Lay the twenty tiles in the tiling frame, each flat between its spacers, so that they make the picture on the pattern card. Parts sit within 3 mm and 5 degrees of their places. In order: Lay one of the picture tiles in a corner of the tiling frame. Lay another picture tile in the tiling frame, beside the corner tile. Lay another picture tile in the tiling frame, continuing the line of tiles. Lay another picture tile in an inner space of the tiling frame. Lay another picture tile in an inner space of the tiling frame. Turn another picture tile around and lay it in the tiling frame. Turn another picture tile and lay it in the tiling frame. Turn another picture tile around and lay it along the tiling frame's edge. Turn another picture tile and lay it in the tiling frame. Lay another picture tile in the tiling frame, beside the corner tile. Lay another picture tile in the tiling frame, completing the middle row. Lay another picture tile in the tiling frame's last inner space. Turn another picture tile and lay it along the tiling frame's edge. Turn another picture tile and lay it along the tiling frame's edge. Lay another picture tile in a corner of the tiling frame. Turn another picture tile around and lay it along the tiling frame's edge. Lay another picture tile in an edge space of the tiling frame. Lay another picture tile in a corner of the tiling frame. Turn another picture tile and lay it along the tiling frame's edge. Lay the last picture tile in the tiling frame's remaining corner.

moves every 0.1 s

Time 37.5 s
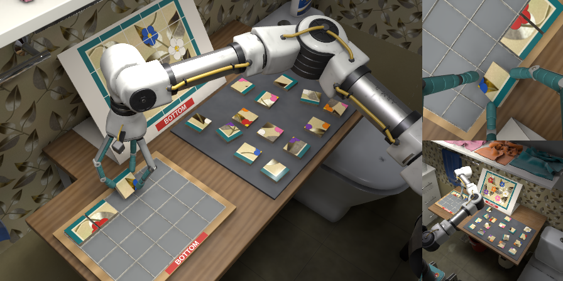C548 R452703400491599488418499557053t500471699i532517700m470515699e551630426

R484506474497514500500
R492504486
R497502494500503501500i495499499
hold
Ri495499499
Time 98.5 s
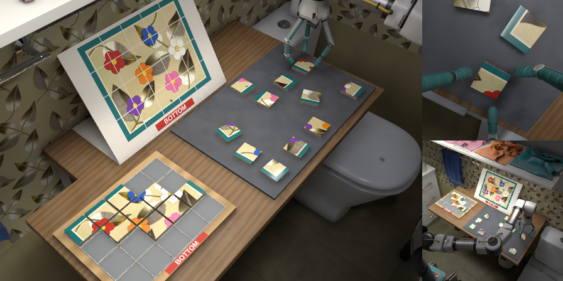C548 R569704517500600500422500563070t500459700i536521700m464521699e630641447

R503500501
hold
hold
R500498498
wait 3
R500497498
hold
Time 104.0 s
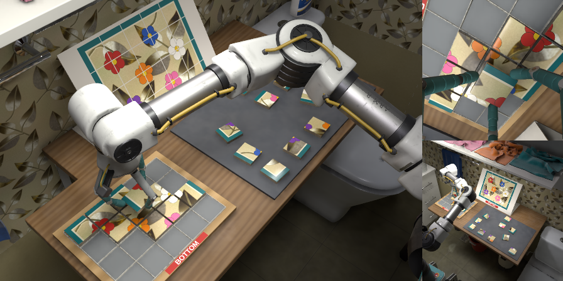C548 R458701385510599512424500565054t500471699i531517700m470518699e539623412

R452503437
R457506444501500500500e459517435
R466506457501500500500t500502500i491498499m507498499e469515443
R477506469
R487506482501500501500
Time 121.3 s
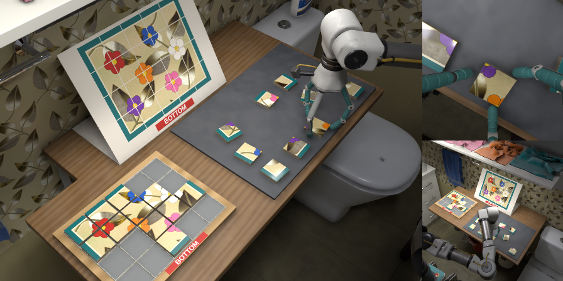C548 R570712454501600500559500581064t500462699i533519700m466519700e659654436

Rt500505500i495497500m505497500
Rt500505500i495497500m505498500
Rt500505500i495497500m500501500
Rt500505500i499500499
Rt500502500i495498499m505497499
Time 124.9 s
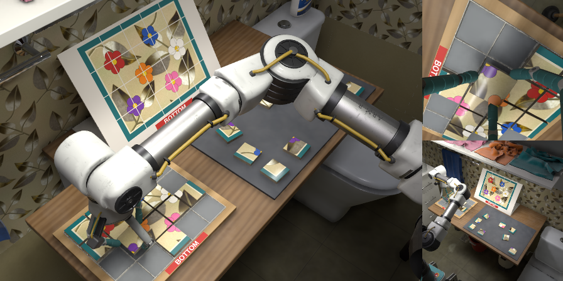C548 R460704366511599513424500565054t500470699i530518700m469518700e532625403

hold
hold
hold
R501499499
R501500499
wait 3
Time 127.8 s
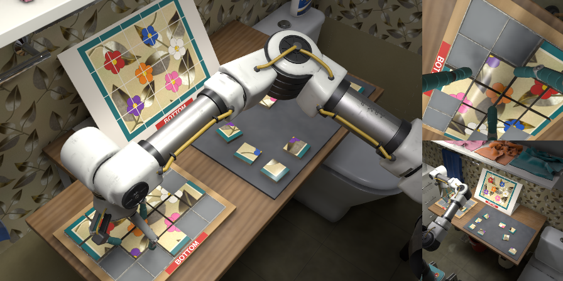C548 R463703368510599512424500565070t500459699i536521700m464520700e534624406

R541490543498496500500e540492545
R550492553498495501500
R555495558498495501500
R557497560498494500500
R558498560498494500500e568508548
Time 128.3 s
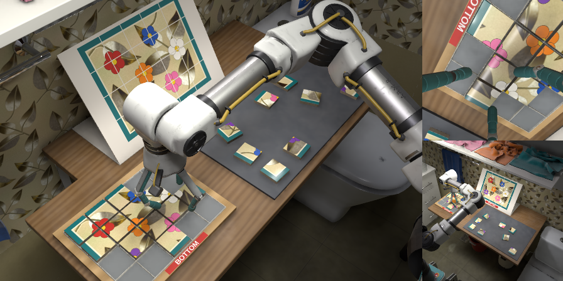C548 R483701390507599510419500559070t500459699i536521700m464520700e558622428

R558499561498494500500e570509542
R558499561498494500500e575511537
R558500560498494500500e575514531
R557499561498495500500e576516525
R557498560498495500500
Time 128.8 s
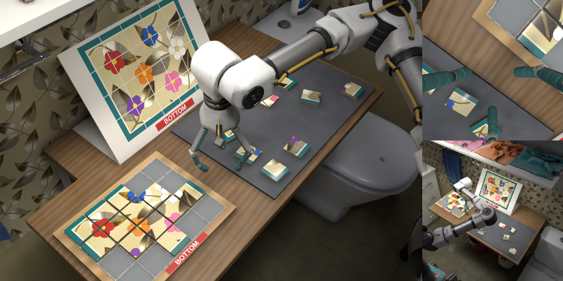C548 R509701417505600507414501552070t500459699i536521700m464520700e591627444

R558498560499494501500
R558499561499494501500
R557499561499494501500e569523503
R558499561499494500500e565521498
R557499560499494500500
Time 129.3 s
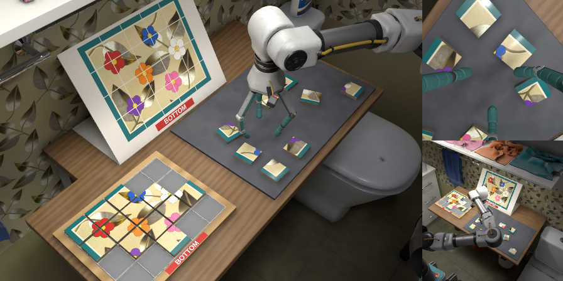C548 R534701444503600504410501544070t500459699i536521700m464520700e623636447

R558500561499495500500
R557500561499495501500
R558502561499494501500
R555502557499494501500
R549504550499495500500
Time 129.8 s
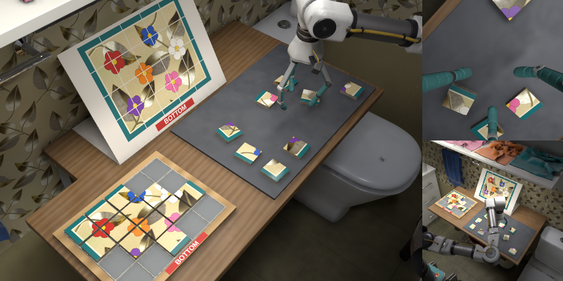C548 R559702470500600501407500536070t500459699i536521700m464520700e645646443

R538505539499496500500
R527506527
R516504516
R508502507
hold
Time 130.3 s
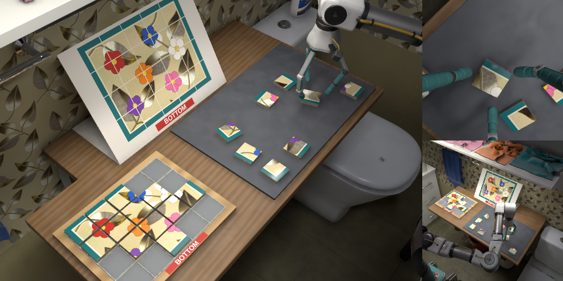C548 R570704483500600500405500532070t500459699i536521700m464520700e651650440

hold
hold
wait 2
R499498498
hold
hold
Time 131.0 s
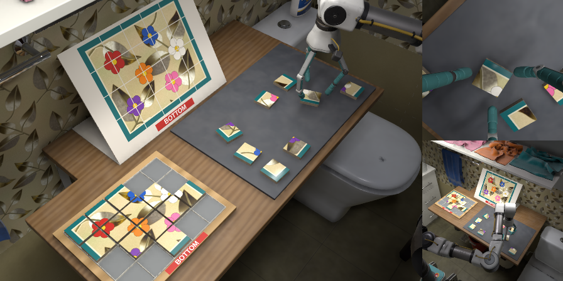C548 R570704483500600500405500532070t500459699i536521700m464520700e650649440

hold
R501507499
R501515499500499501500
R501519499
R501516499
R501511498
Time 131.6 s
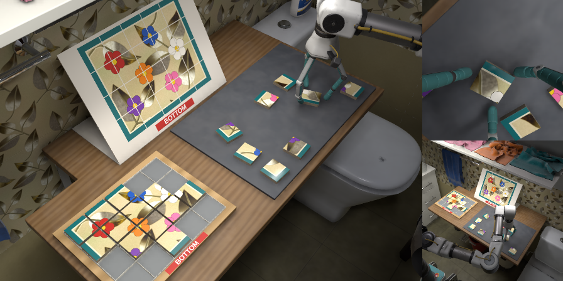C548 R570710483500600500405500531070t500459699i536521700m464520700e651651440

R500505498t500503500i497498500m503499500
R500502498t500505500i495497500m505498500
Rt500505500m505497500
R500500499t500505500i495497500m505497500
Rt500505500i495497500m501499500
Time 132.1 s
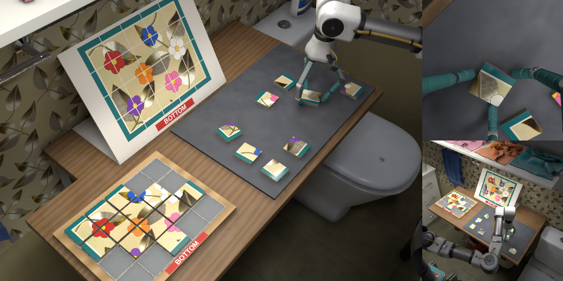C548 R570712483499600500405499531059t500465700i531518700m468518700e652651440

Rt500505500i499500500
Rt500501500
Rt500504499i493496498m507496498
Rt500504499i491495498m509495498
Rt500505499
hold
R499495497500498500500
R496487494500495500500m507497499
R487477487500487500500
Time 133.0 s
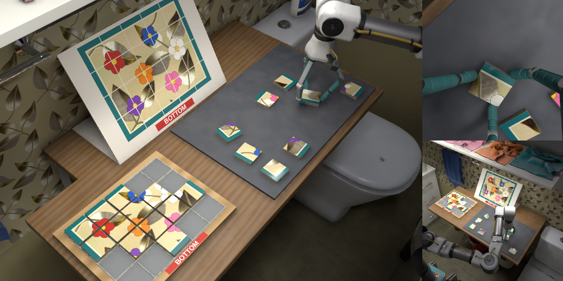C548 R570711482499600500404500529055t500468699i530517699m469518700e652651440

R474468476500478501500
R461469466499468502500
R453478459499461502500
R449488456499456502500
R448495455499455503500t500502500i492498499m509497499
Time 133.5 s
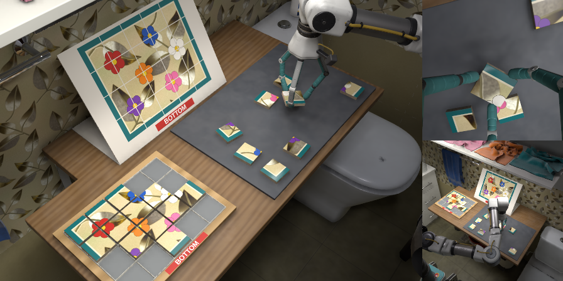C548 R554701469498600499402497483052t500472699i530515699m469517700e642646444

R447497455499454503500t500501500i493498499m508497499
R448498454499454504500
R447498454499454504500
R448499454500455505500
R447499455500455505500
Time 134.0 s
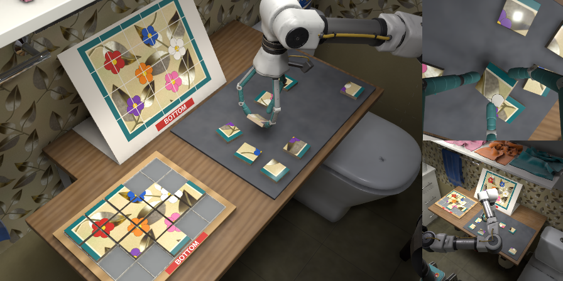C548 R532701452495600495430493428051t500472699i530515700m469515700e624643448

R448499454500454505500
R448498454500454505500
R448499454501454506500e456472496
R448499455501455507500e456471493
R448498456502455507500e452478491
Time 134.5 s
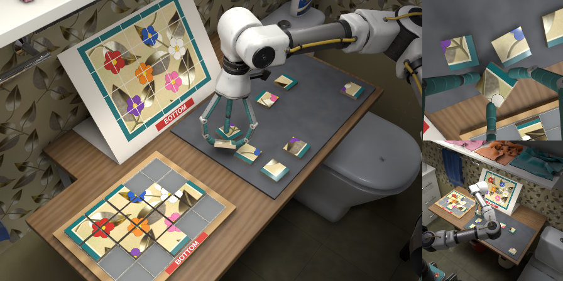C548 R506701431492599491500491400051t500472699i530514700m469515700e603635448

R448500455502455507500e451495492
R448502455502455507500e448502490
R451503457502457507500e452504489
R456504461501462507500e456505488
R466506469501470506500
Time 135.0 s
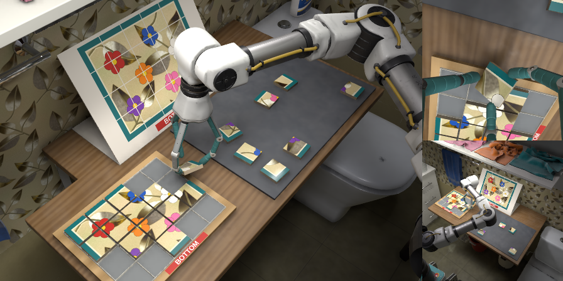C548 R484702412490599488561497421051t500472699i530514700m469515700e580634443

R476507479501479504500
R486505487501487503500
hold
hold
hold
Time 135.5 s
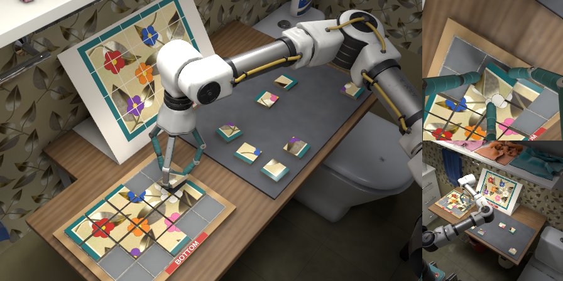C548 R477705407489598487576500435051t500472699i530515700m469515700e574636441

hold
hold
hold
R501499499
hold
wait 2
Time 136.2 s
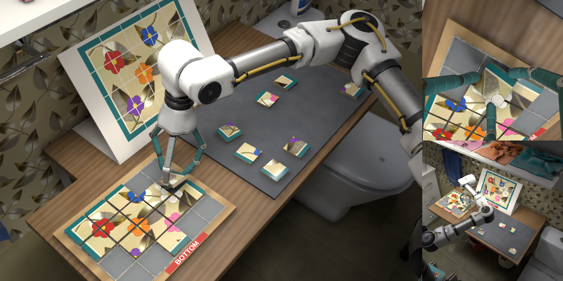C548 R477705407489598487576500435051t500472699i530514700m469515700e574636441

hold
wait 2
R502502499503501504500m507499499
R504504500507501508500i493499499m506499499
R505506499509501510500t500499500
R504505498508502509500i494499499
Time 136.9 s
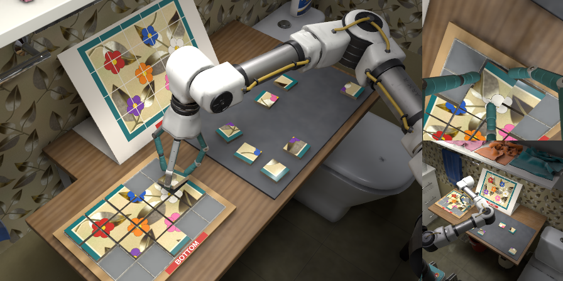C548 R478706408483598492575507435051t500472699i530515700m469515700e578636443

R501505497505501506500m506499499
R500505497
R500503498
Ri494500499m505500499
Rt500497500i497501499m503501499
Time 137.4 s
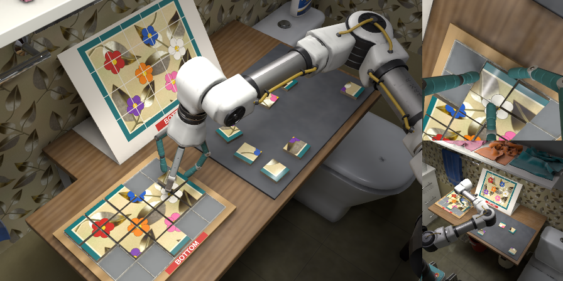C548 R478708408477597498574516434052t500472699i530515700m469515700e580638444

R500497498t500491501i502504500m499503500
Rt500489501i505505500m496504500
Rt500491500i505505500m496504500
Rt500496500
hold
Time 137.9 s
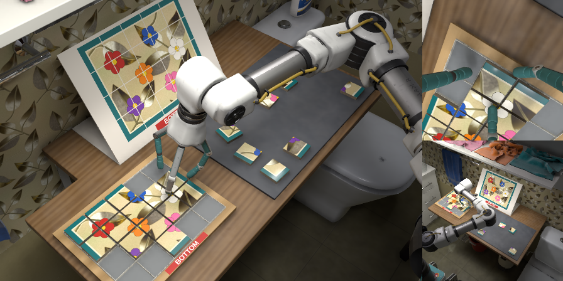C548 R478708407477597497574516434069t500459700i536520699m465520699e580638444

hold
R501492499
R502485499
R506482502
R512485505501500499500e511492502
R525488512501499496500e521493505
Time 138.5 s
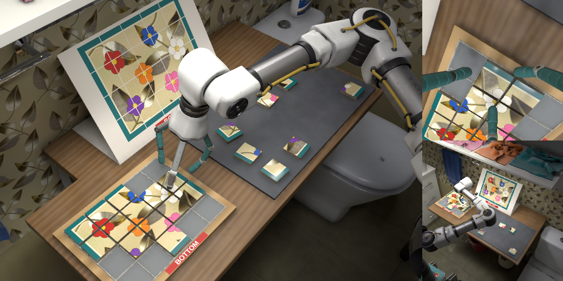C548 R479703408477597498574516434069t500459700i536520699m465521699e582635444

R538490518501498494500e529495507
R550493525501497492500e537500509
R558496529502497491500e543501509
R562499531502496490500
R563501531502496490500
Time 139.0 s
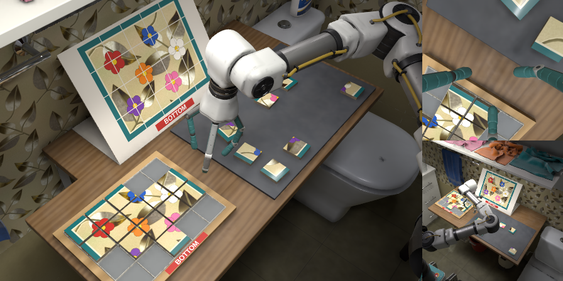C548 R501701419487599499578509438069t500459700i536520699m465521699e598634447

R557503528502497490500
R549505523501498491500
R535506516501498493500
R524506510
R512504505501499497500
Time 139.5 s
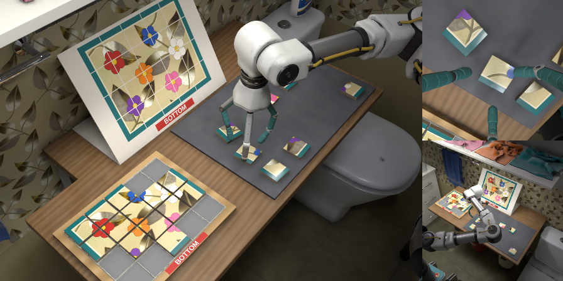C548 R521704429498600500581502441070t500459700i536520699m465521699e612638448

hold
hold
hold
R500507498e501501500
R501514498e502502500
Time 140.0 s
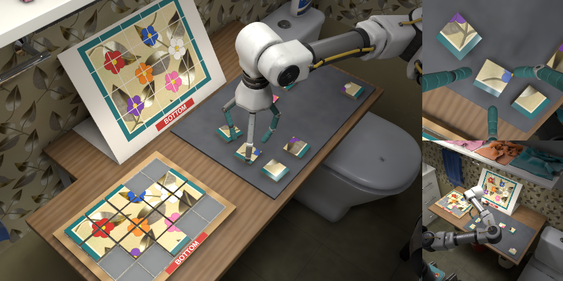C548 R523705430500600500581500441070t500459700i536520699m465521699e612638448

R501518498e503507501
R501517499e503507501
R500512499e503506501
R500506499500500500500t500503500i498499500m502499500
R500502498t500505500i496498500m504497500
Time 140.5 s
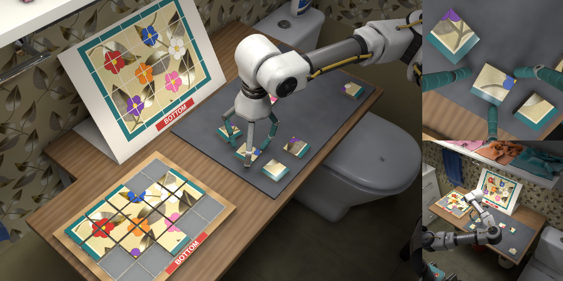C548 R523711430500600500581500441069t500459700i536520699m465521699e613640449

R500501498t500505500i496498500
Rt500505500i496498500m504497500
Rt500505500i496498500m505498500
Rt500505500i496498500
Rt500506500i500501500m501500500
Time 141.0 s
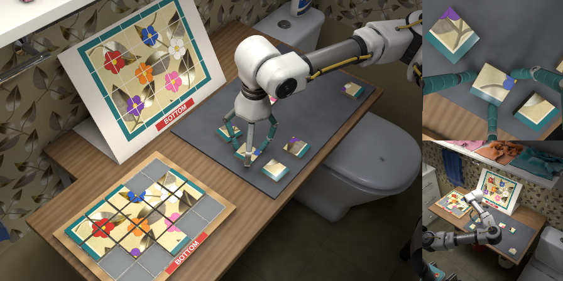C548 R523712430500600500581500441056t500468700i531518700m469518700e613640449

Rt500501500i499499500m502499500
Rt500505498i493496498m508496498
Ri491494498m509495498
Rt500505498i491495498m509495498
Rt500505500m508496499
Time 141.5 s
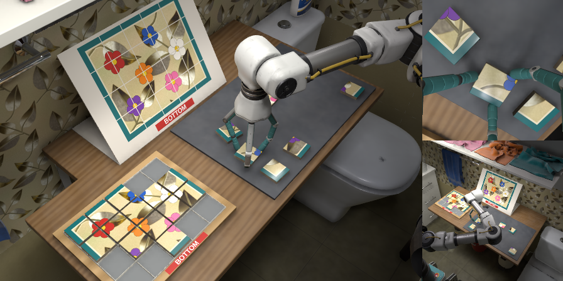C548 R523712430500600500581500441054t500470699i531517699m470517699e613640449

Ri491496499
hold
Ri491497499
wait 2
R497491497500504500500
R491483495499509499500
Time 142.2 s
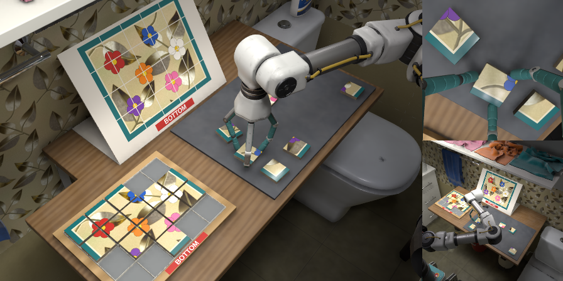C548 R522711429500600500579500439054t500471700i530518700m469517700e612640449

R475472490499518498500t500504499m509496498
R460468484499527497500
R447474479499536496500
R440483476499542496500
R437492475499545495500e432484481
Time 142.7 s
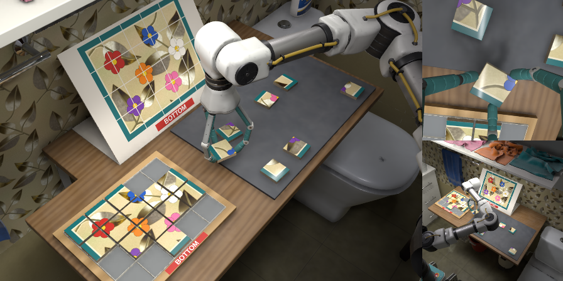C548 R503701423505600497543495410054t500471699i530518700m470517699e592633446

R436496475499546495500m509497499e431487476
R436499475500546495500e434488472
R437500475501546495500e433492467
R437502475502545494500
R437502476502545494500
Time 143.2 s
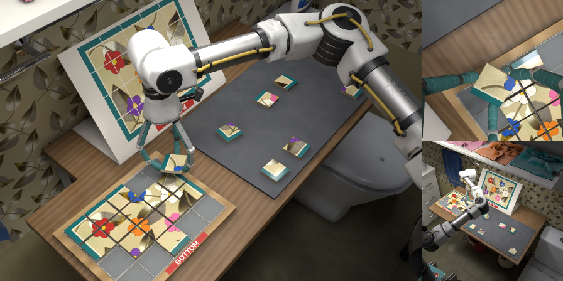C548 R475701412511599492475495403054t500471699i530518700m470518700e562627433

R443504477502541494500
R452505480502535495500
R466506485502525496500e463507467
R478506490502517498500e476505477
R489504495501509499500
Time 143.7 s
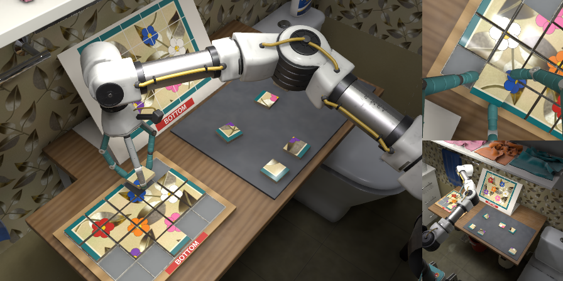C548 R458704406514598489436500423054t500471699i530518700m470518700e541630417

Rm510497498
R499500498500501501500
hold
R501498499
hold
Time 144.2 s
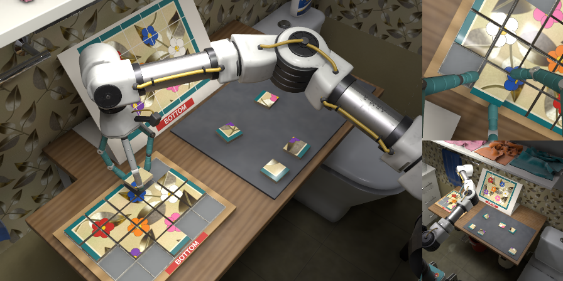C548 R457705406513599489435500424054t500471699i531518700m470518700e540630416

hold
R500504499500499500500t500503499i492497498m508497498
R500509500500498500500t500502499i492498498m507498498
R500512500t500501500i493498499m507498499
R500510500i494498499m506498499
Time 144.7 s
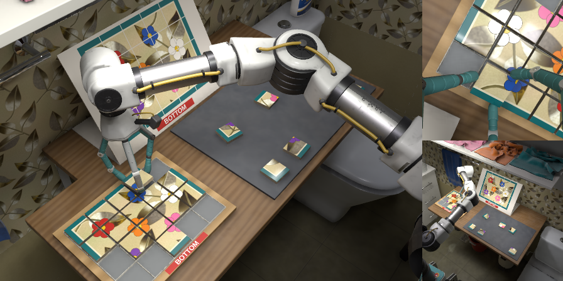C548 R457707406513598489436500423054t500470699i531518699m470518699e540631417

R501506499
R501503499i496499499m504498499
R501500499t500501500i498500500m502500500
R501497498t500499500i501500500m500501500
Rt500498500i501501500m499501500
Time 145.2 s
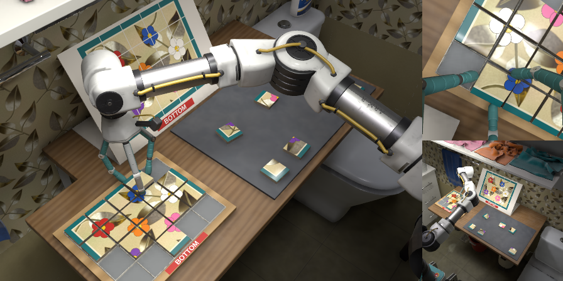C548 R457709406513599489436500423057t500469700i532519700m469519700e540632417

Rt500497500i501501500m498501500
Rt500497500i502501500m498501500
R500499499t500491500i506503500m494503500
R500499499i504502500m496502500
Ri501501500m498500500
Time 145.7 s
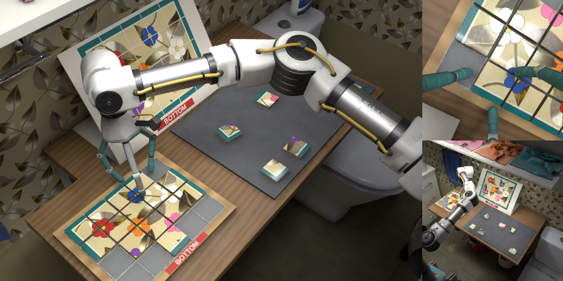C548 R457709406513599489436500423071t500459700i537521700m464521700e540632417

Ri499499500
R501495499
R501488499
R503483501
R508482505
R517485514501501500500e516490512
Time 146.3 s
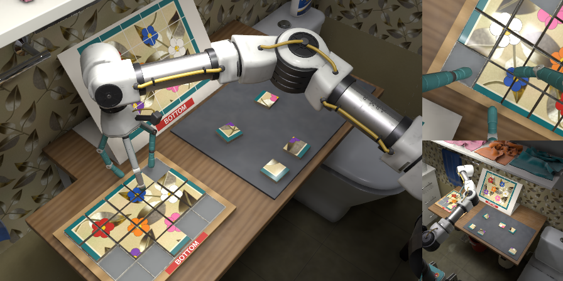C548 R458704407513599489436500423070t500459700i536521700m464520700e541631417

R528487526501501501500e527489523
R540489537502501501500e540492533
R549492545502501502500e550495539
R555495550502501502500e556496539
R557497552502501502500e558500536
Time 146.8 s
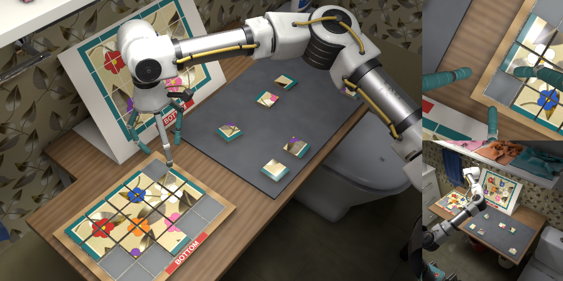C548 R474701423510599491435500424070t500459700i536521700m464520700e560626431

R557498552e558503532
R557498552502501501500e557505528
R557499552502501501500e557505522
R556499552502501502500
R556498552502501502500
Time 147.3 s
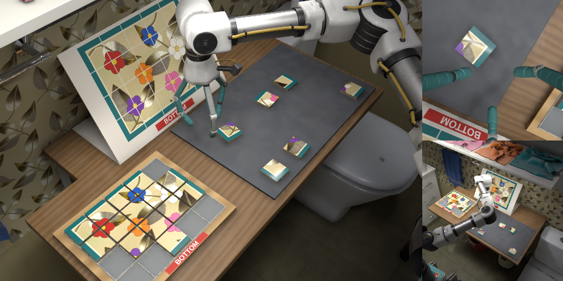C548 R499701447507600494434500425070t500459700i536521700m464520700e586627443

R557499551502501502500
R557499552503501501500e551512510
R557499552503501501500e549511507
R556499552502502501500e546511504
R556499552502502502500e545512502
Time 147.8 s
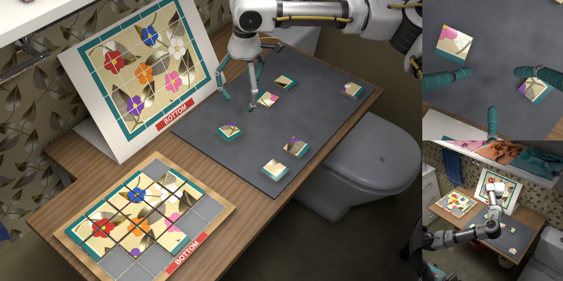C548 R524701470504600497433500426070t500459700i536521700m464520700e610632447

R557501552502501502500
R557501552503501502500
R554502549
R548504543502501501500
R537505534502501501500
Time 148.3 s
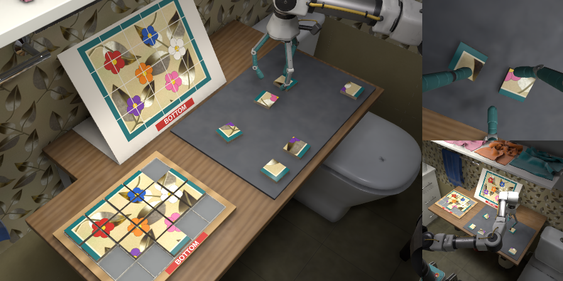C548 R548702492501600499431500427070t500459700i536521700m464520700e627639447

R526506523
R516504513
hold
hold
hold
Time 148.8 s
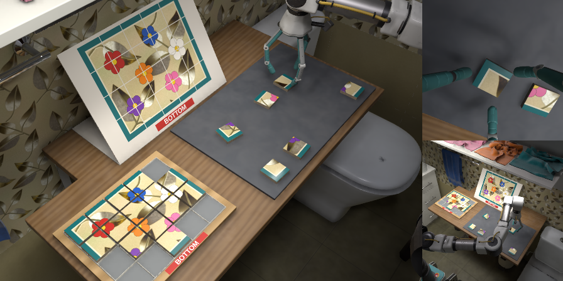C548 R555704499500600500431500428070t500459700i536521700m464520700e631641446

hold
R500507499e497500500
R499515499501500500500e499502501
R499519499e499503502
R500517498
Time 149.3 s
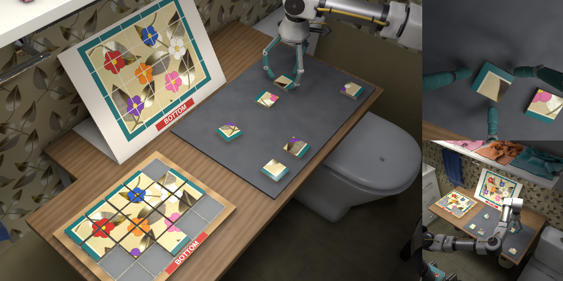C548 R554709499500600501431501428070t500459700i536521700m464520700e631641446

R500510499
R501505498t500503500i497499500m503499500
Rt500505500i496498500m505498500
R500500498t500505500i496497500
Rt500505500i496497500m504497500
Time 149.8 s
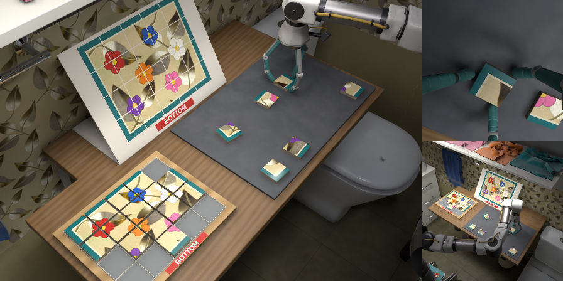C548 R555712499500600501431501428061t500464700i533519700m468519700e631642446

Rt500505500i496497500m504497500
Rt500505500i495498500m504497500
Rt500505500i499500500m500501500
Rt500503499i495498499m505498499
Rt500505498i491495498m509495498
hold
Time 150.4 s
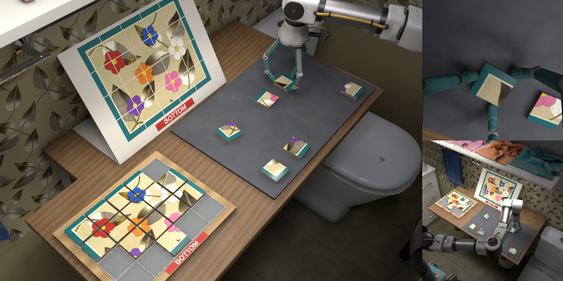C548 R554712499500600501431501428055t500470699i532518699m470517700e631642446

Rt500505499m509495498
hold
hold
R498491496500497500500
R493483491500494501500
R479472478499488501500
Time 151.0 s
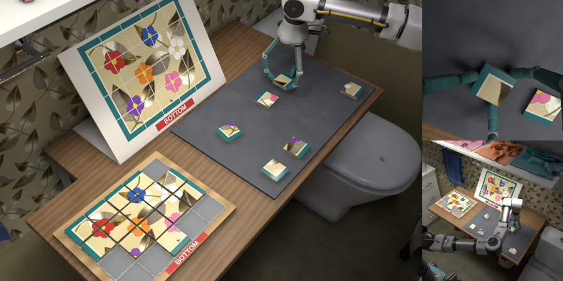C548 R554710498500600500433500426054t500470699i531517699m470517699e631642446

R466468465499482501500
R454473454498476501500e476485501
R448483448498473502500i491497498e472486502
R446491445498471503500e470488502
R445496444498470503500e467492502
